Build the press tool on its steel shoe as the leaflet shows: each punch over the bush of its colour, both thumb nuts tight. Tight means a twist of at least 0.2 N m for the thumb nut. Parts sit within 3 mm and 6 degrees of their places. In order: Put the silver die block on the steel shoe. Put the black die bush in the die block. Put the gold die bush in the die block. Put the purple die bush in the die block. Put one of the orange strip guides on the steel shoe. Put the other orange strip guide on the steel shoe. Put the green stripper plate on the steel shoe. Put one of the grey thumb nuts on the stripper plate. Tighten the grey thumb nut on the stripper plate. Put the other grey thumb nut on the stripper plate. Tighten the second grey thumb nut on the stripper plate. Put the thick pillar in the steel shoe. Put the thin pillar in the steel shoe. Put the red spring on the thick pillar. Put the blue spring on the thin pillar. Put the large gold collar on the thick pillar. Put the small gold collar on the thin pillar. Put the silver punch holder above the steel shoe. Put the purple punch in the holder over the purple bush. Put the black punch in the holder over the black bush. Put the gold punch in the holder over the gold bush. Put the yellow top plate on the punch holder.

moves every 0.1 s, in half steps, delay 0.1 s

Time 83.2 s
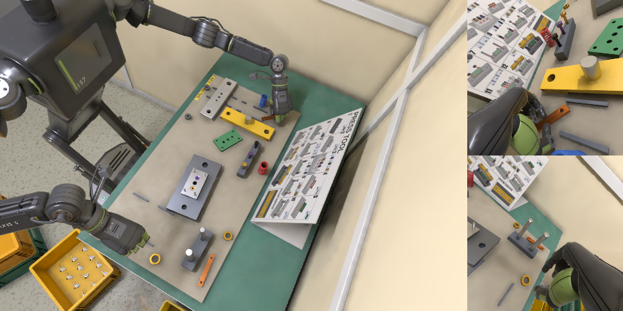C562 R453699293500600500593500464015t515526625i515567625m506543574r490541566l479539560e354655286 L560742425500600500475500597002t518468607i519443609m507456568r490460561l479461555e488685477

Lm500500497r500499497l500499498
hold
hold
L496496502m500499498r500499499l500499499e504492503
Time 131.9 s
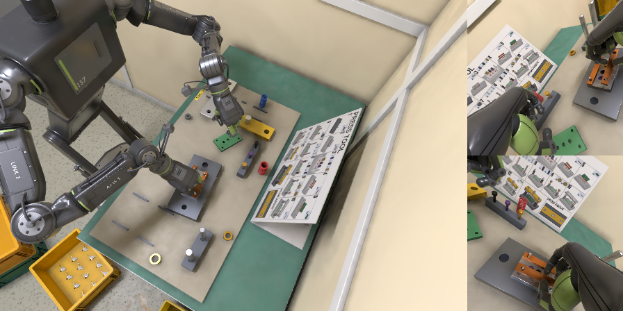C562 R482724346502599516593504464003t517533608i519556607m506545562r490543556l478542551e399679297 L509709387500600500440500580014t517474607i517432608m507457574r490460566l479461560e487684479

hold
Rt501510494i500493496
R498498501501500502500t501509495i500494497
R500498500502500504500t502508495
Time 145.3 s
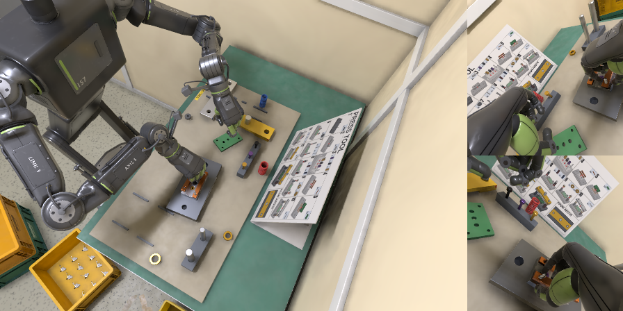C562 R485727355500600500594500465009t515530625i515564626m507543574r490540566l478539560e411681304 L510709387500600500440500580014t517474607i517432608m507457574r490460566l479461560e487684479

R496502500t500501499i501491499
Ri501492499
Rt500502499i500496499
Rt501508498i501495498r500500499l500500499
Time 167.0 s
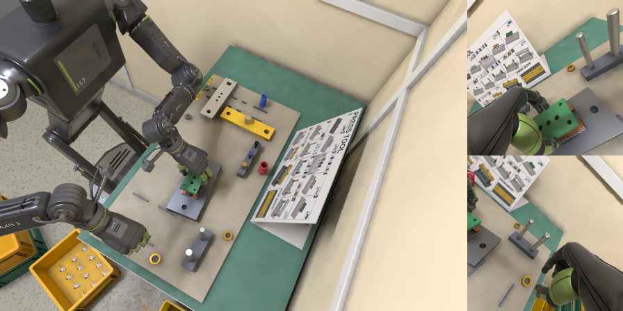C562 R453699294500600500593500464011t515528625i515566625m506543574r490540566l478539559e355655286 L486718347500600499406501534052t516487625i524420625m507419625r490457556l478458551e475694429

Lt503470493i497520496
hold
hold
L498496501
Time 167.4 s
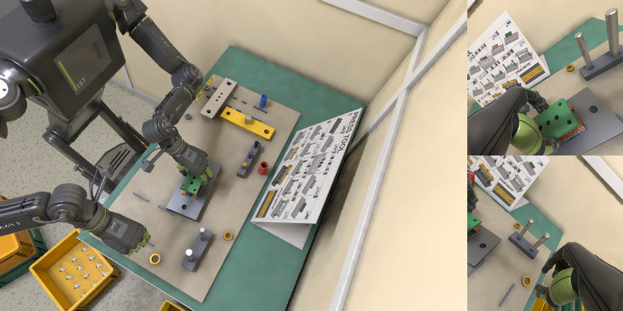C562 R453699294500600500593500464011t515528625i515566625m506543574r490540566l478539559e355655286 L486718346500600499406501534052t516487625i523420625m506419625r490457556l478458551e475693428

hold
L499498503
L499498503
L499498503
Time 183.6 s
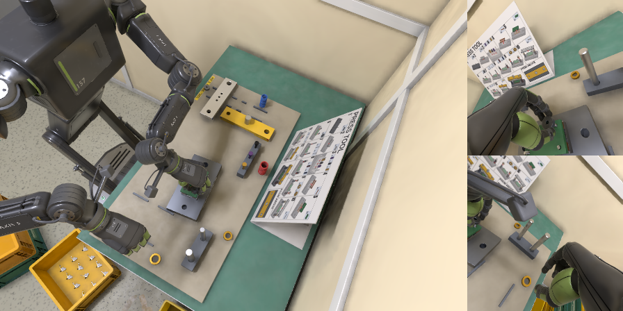C562 R453699294500600500593500464011t515528625i515566625m506543574r490540566l478539559e356655286 L487717336500600501401500511017t515469625i523438626m506437625r490457556l478458551e475677414

hold
L500498504
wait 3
L497498504497500499500
Le505492502
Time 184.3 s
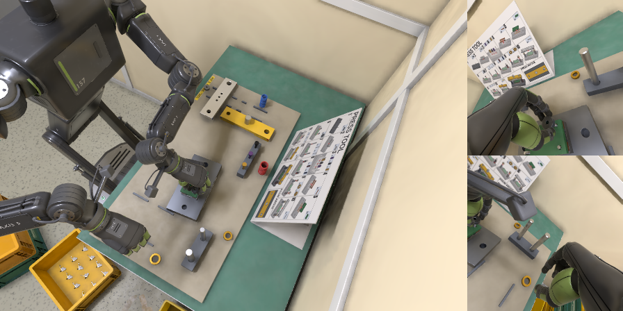C562 R453699294500600500593500464011t515528625i515566625m506543574r490540566l478539559e356655286 L487718336500600501401500511017t515469625i523438626m506437625r490457556l478458551e475677414

L497498504495500498500
L499496503495500498500e509488505
L497498504495500498500e509486505
L499496503493500499500e507490505
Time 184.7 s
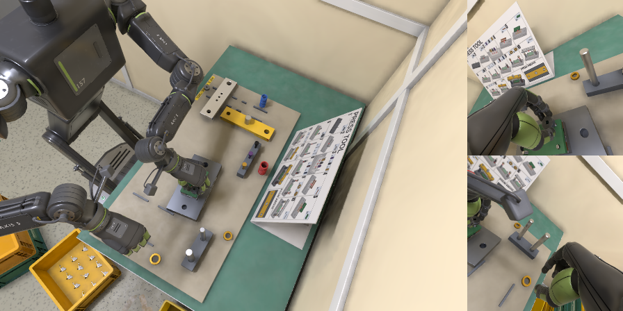C562 R453699294500600500593500464011t515528625i515566625m506543574r490540566l478539559e356655286 L487718336501600497401501511017t515469625i523438626m506437625r490457556l478458551e477676416

L499498503493500499500e507492505
L497500504495500498500e505492502
L496498502e504490500
L498496501497500499500e504488500
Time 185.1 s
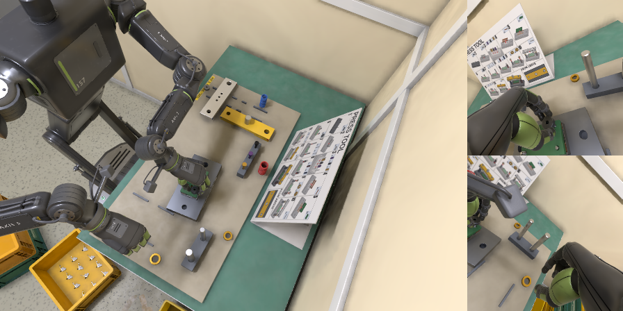C562 R453699294500600500593500464011t515528625i515566625m506543574r490540566l478539559e356655286 L486718336502600493401503510017t515469625i523438626m506437625r490457556l478458551e479674417

L499498503497500499500
R499496503
hold
Lt501482494m500506498
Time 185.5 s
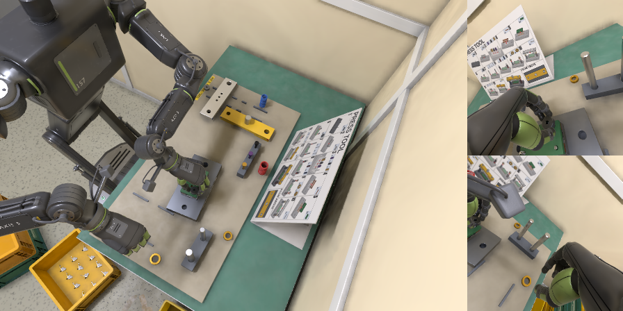C562 R453699294500600500593500464011t515528625i515566625m506543574r490540566l478539559e355655286 L486718335503600491401504511017t515469625i523438626m506437625r490457556l478458551e480673417

hold
hold
hold
Le503488496
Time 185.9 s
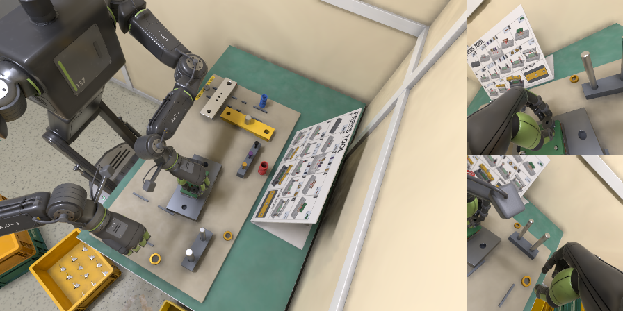C562 R453699294500600500593500464011t515528625i515566625m506543574r490540566l478539559e355655286 L486718335503600491401504511017t514469624i523438626m506437625r490457556l478458551e480673417

L501498502
Le503484496
L500498504t502488497i499509497m501505499
L502498504
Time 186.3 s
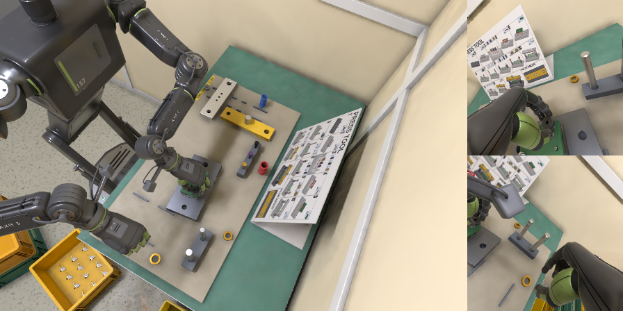C562 R453699294500600500593500464011t515528625i515566625m506543574r490540566l478539559e355655286 L486718335503600491401503511017t514469624i523438626m506437625r490457556l478458551e481670417

L499500503m500505498
L499500503t503487496
L499500503
L499500503
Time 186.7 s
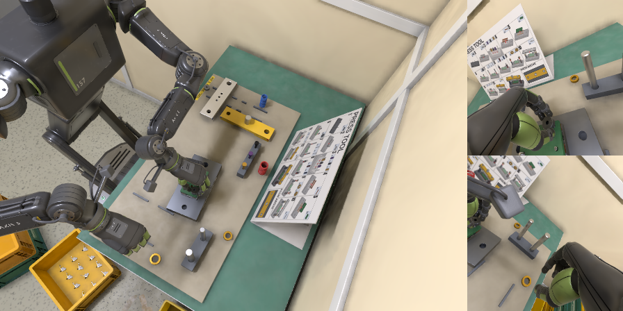C562 R453699294500600500593500464011t515528625i515566625m506543574r490540566l478539559e355655286 L487719335503600491401504511017t514470625i524438626m506437625r490457556l478458551e481670417

L499500503
L499500503
hold
L499498503
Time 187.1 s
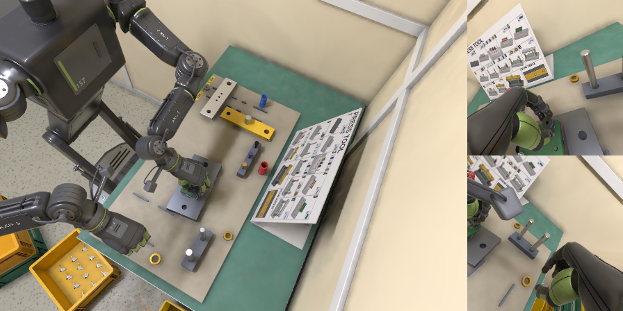C562 R453699294500600500593500464011t515528625i515566625m506543574r490540566l478539559e355655286 L487719335503600491401504511017t514470624i524438626m506437625r490457556l478458551e481670417

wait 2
L499498503
L499500503
L499502503
hold
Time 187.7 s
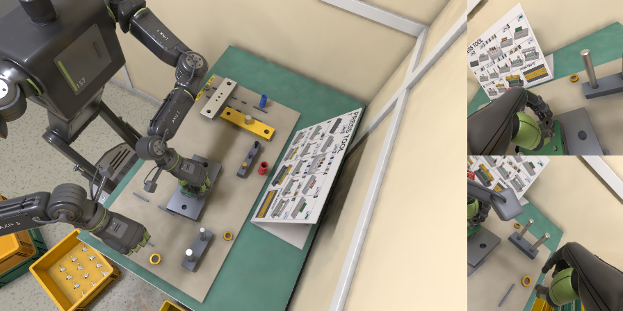C562 R453699294500600500593500464011t515528625i515566625m506543574r490540566l478539559e355655286 L487720335503600491401504511017t514470624i524438626m506437625r490457556l478458551e480671417

hold
Lt504487496
hold
hold
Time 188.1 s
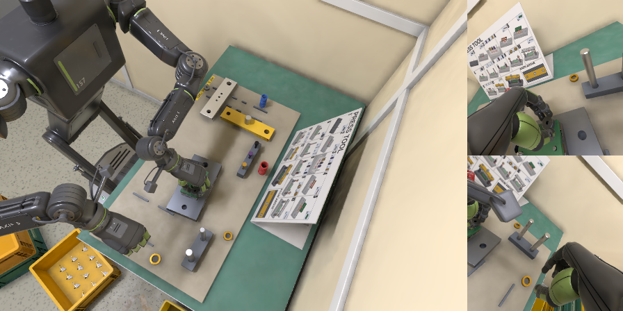C562 R453699294500600500593500464011t515528625i515566625m506543574r490540566l478539559e355655286 L487720335503600491401504511017t515470624i524438626m506437625r490457556l478458551e480671417

L499500503
hold
L499500503
L498500501
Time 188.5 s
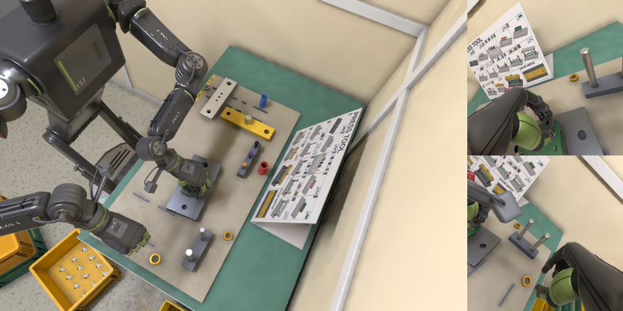C562 R453699294500600500593500464011t515528625i515566625m506543574r490540566l478539559e355655286 L487720335503600491401504511017t516470624i524438626m506437625r490457556l478458551e480671417

L498502501t502485496i498509497
hold
Lt502484495i498510496m500505498
L499500503t503482495i498511497m500506498
hold
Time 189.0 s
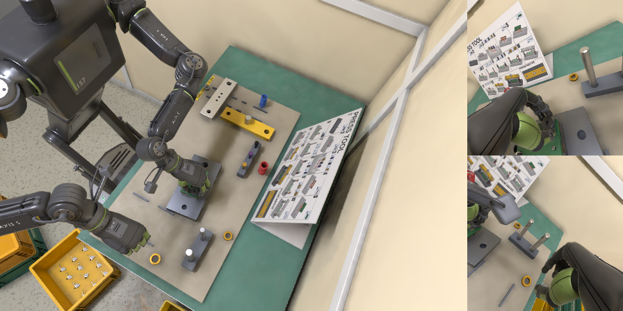C562 R453699294500600500593500464011t515528625i515566625m506543574r490540566l478539559e355655286 L487721335503600491401504511017t515470624i524438625m506437625r490457556l478458551e480671417

hold
Li498511496
L499502503
hold
L499502503
L499504503
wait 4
L497504504500508500500
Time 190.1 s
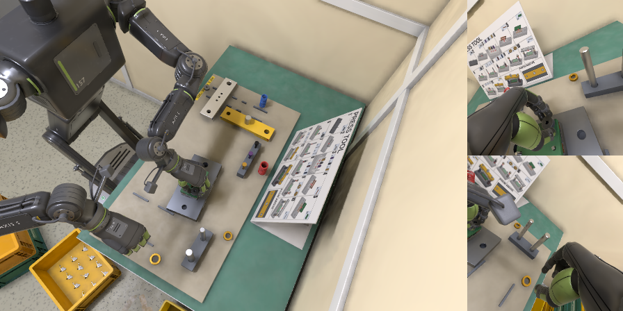C562 R453699294500600500593500464011t515528625i515566625m506543574r490540566l478539559e356655286 L487721335503600491401504511017t516470624i524438626m506437625r490457556l478458551e480672417

L497504504500516500500
L497502504501524502500t501482494
L497502504503532501500
L499502503502536499500e519490524
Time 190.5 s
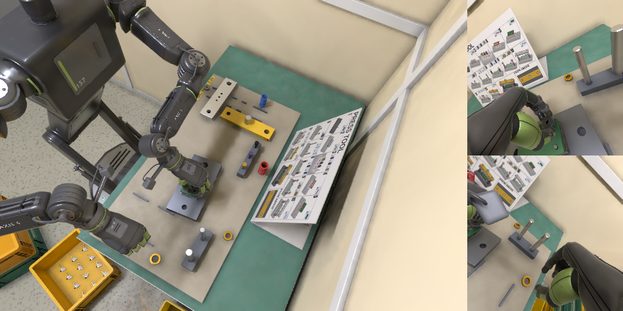C562 R453699294500600500593500464011t515528625i515566625m506543574r490540566l478539559e356655286 L487721335501600491403503524017t516469624i524438626m506437625r490457556l478458551e482671420

L499502503500536500500
L499502503501536502500
L499500503503536501500
L499500503502536499500
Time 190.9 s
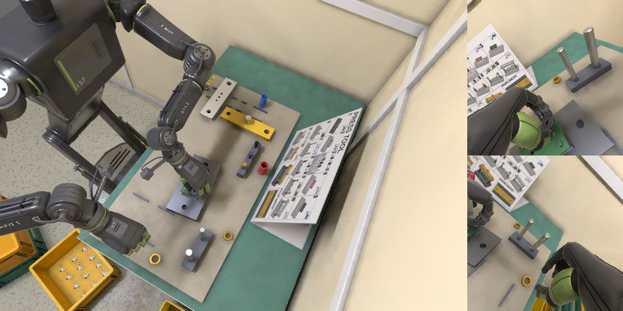C562 R453699294500600500593500464011t515528625i515566625m506543574r490540566l478539559e355655286 L487721335499600492413503549017t515469624i524438626m506437625r490457556l478458551e486670426

L499502503500536500500
L499500503500536500500
L499500503502536499500
L499500503502536499500e510488515
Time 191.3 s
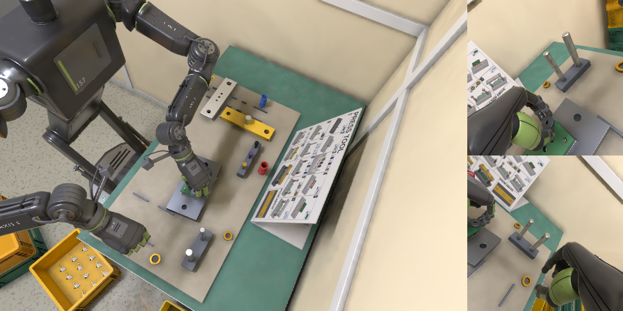C562 R453699294500600500593500464011t515528625i515566625m506543574r490540566l478539559e355655286 L487721335498600494429503570017t515469624i524438626m506437625r490457556l478458551e489669431

L499500503500536500500e510488515
L499500503500534500500
L499500503500534500500
L499502503502536499500
